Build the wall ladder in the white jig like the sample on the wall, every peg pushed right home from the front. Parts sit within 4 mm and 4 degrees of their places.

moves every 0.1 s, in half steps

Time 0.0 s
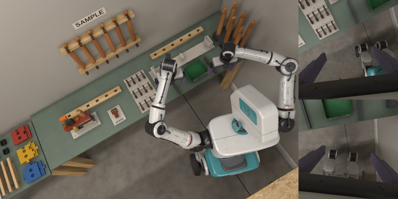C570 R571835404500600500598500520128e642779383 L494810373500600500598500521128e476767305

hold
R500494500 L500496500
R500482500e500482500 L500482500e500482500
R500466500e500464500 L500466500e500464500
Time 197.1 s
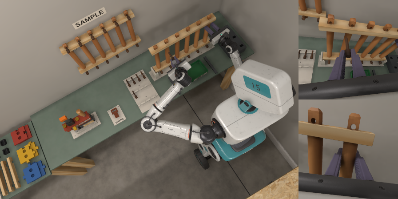C570 R553834500441500580580500559031e623873388 L502815422482560578581465546016e464803321

L596500556505500491500
L596502556505500491500
L597502557506502492500
L596502556506502492500
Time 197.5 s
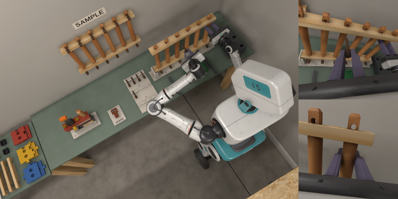C570 R553834500441500580580500559031e623873388 L523815435486558580579458545016e473802343

L596500556505500491500e558494578
L596500556506500489500e563492572
L596500556507500491500
L596500556506502492500
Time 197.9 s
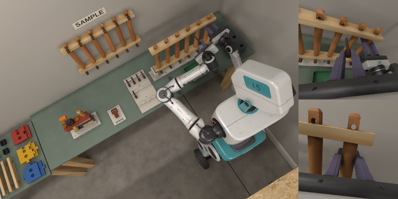C570 R553834500441500580580500559031e623873388 L542816446489557582576451544016e488801359

L596500556506502492500
L596500556506500492500e578498550
L592502558506500492500e580498544
L573500562506502492500e568496533
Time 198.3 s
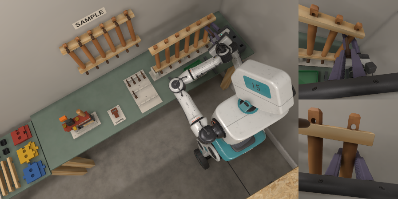C570 R553834500441500580580500559031e623873388 L565816460492554584572445542016e506801371

L548500565505502494500
L517498553504502495500
L495498536
L488498519
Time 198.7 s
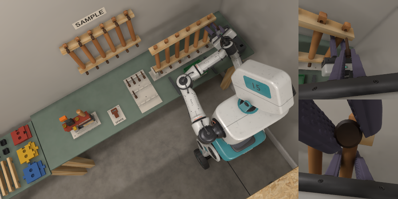C570 R553834500441500580580500559031e623873388 L571816471495552585571442540016e514801374

hold
L497500500
hold
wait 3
L497500500
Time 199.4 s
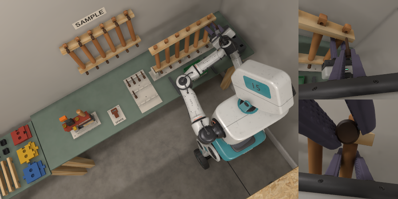C570 R553834500441500580580500559031e623873388 L571816472495552585571441540016e513801374

hold
hold
hold
L497498508
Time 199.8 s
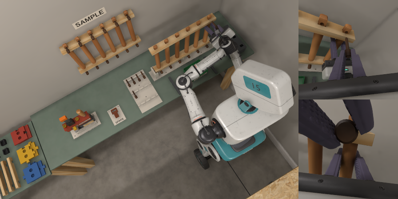C570 R553834500441500580580500559031e623873388 L570816472495552585571441540016e513801374

L491496515500502500500
L487496520
L486498522501502498500
R501500498 L488500521
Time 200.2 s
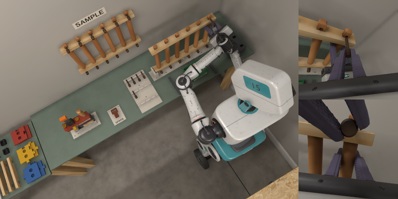C570 R553834500441500580580500559031e623873388 L567815476497552585571441539016e513801374

R502500497 L490498520
R505500494 L488498521
R505500491 L486500525
R505500491 L484500528
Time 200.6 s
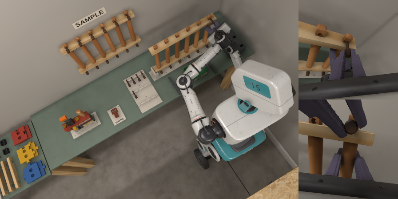C570 R554834499441500580580500559031e623873388 L565815481497552585571441539016e514801374

L484500528
L484500523
L488500519502500501500
L489500514
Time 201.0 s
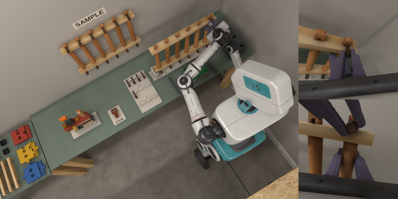C570 R554834499440500580580501560031e623873388 L564815484498553585571441538016e515801375

hold
hold
R501500496 L494500505e498496499
R497500500501500498517e495498496 L496500499502498501510e497494498
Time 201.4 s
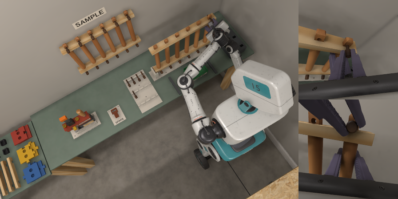C570 R553834499440500580580500560031e623873389 L564815484497552585571441538016e515801375

Re496496495 L498500499502498501508
hold
hold
L500500500
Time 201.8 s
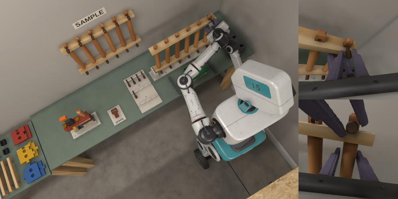C570 R553834499440500580580500560048e623873388 L563815484497552585571441539024e515801375

hold
R501498498 L501500498
R509500489 L508500486
R517500478 L513498470500500500508
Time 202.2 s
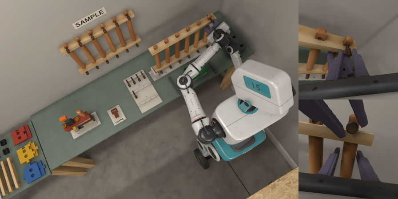C570 R554834499440500580580500560048e623873387 L564815483497552585571441539024e514801375

R531500460 L513496444499500502500
R539500447 L502496423498500503500
R542500442 L463498423496500505500e441494475
R538500441 L423500433495500506500e419496460
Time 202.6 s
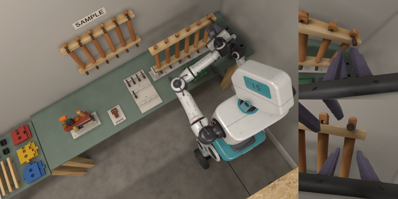C570 R563834486440500580580500560048e629878379 L560815467495553585573444539032e506801371

R520500442e527512455 L402502440494500508500e416500452
R494500442500496500500e527512468 L401502441493500509500e420500446
R460502447500492500500e507508481 L401502441494500511500e426502442
R434500454500490500500e495500494 L401500441494498511500e428500436
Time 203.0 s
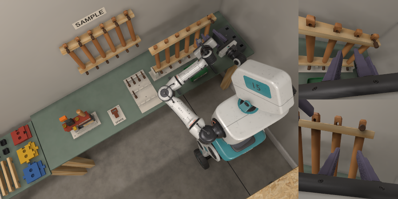C570 R559834474437500578578500563048e633880372 L539815454491555583577450541032e488801359

R439500465500492500500e493500499 L401502441494498508500e433500433
R462500478e501500506 L401502441494498508500e438502427
R483500489 L404502441493500509500e442504422
R494500498500498500500 L404502441493500509500e448504420
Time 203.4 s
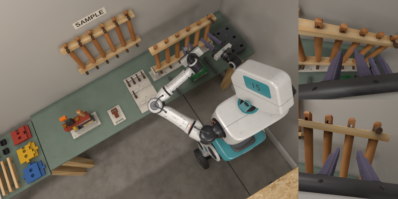C570 R552834470436500577577500564048e632880372 L520815442488558581579456543032e474802343

L403502443494498508500e452500412
L403502443495498509500
L404502441494500511500
L406510442493500509500
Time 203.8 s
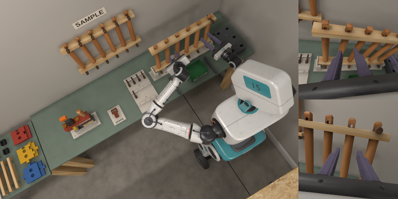C570 R551834470435500576576500565048e633880372 L496815427483560578582465545032e465803323

L409530447493498509500
L418554452492498514500
L435576463491500515500
L452594473491500515500
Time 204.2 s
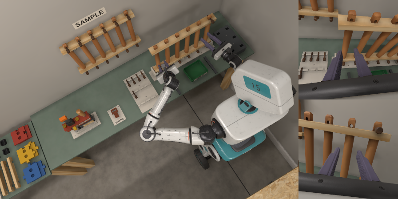C570 R551834470435500576576500565048e633880372 L482826419478562575585474547032e461807306

L463604482492498514500e500524464
L468606486492498514500e501522476
L469606484492500514500e503526480
L465604480492500514500e502528474
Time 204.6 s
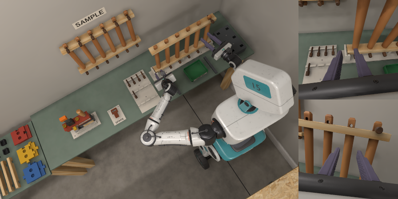C570 R552834470435500576576500565048e633880372 L474849415471564571587487548032e462813299

L454596472494498511500e504520468
L444590464495498509500e505512458
L436580458497500508500
L431572455496500505500
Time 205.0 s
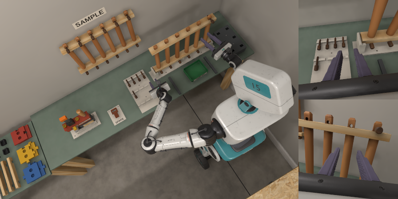C570 R551834470435500576576500565048e632880373 L460871406465564568587495549032e463816290

L426568452498500503500
L424566451
L422564450498500503500
L425564450
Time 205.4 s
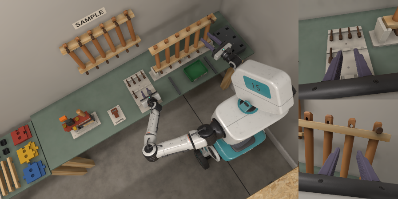C570 R552834470435500576576500565048e632880373 L443886396464565567587498549032e465815281

L428562452498498503500
L433556456
L450540469500500503500
L469526481
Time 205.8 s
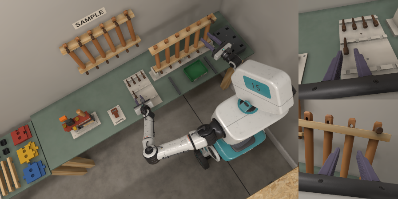C570 R551834470435500576576500565048e632880373 L432896388463564567587500549032e466816278

L486512492
L497502498
hold
hold
L500500500
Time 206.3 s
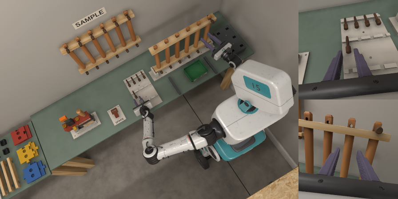C570 R552834470435500576576500565048e632880373 L430897387462564567587500549032e466816278

hold
R496500505 L498504503
R488500516 L495508509
R474500530 L493514515
R459500547 L488520521498500499500
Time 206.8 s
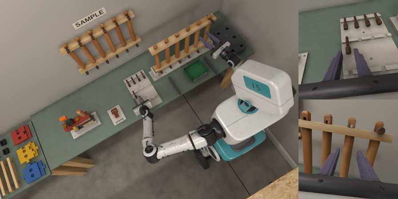C570 R549834474435500576576500565048e630879375 L429899389462564567587500549032e465817280

R450500558 L488520521
R448500561502502501500 L491516518
R455500551 L494512511
R469500537
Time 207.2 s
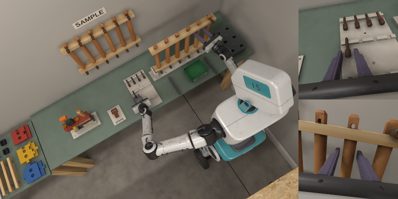C570 R538834486436499576576500564048e622874385 L427903392463565567587500549032e465820284

R484500521
hold
hold
R498498499500500500460 L500500500500500500468
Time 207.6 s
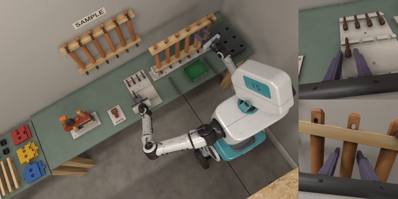C570 R536834489436499577577500564048e620872387 L427903392463565567587500549032e465821284

R500500500500500500460
R500500500500500500460
R500500500500500500460
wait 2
L500498500
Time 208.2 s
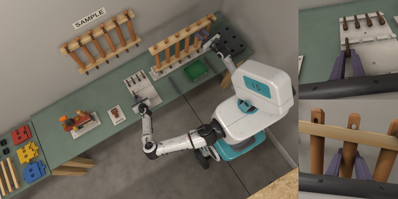C570 R536834489436500577577500564031e620872387 L427903393463565567587500549016e465821284

L500484500
L500466497
L505438494
L513414490
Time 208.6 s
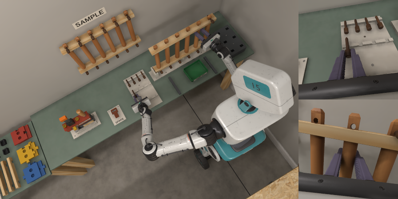C570 R536834489436500577577500564031e620872387 L427898392463565566587500549016e465817281

L521400486
L526396482
L533398487
L541400496502500497500
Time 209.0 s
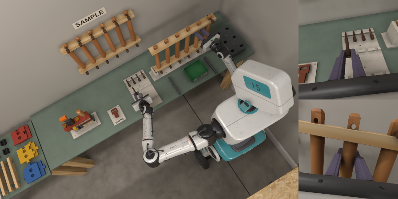C570 R536834489436499577577500564031e620872387 L433873389463565566587500549016e467808272

L549404508504500495500
L559410518502500494500
L568420530503500492500
L573426536505500491500
